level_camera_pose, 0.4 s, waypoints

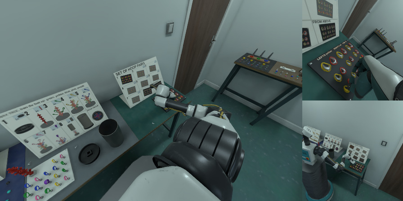R 129 611 553, 0 100 1, 65 -1 76, 4, tips 17 33 106, 18 61 108, 7 43 74, -10 40 66, -21 39 60. Base. Head -48 47. Camera 664, 0 74 68, 100 0 0
R532653388500600501565499576004t500500500i500500500m500500500r500500500l500500500 B500500500 E500500

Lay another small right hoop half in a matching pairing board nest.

R496641385500600500522500597004r500500499l499500499
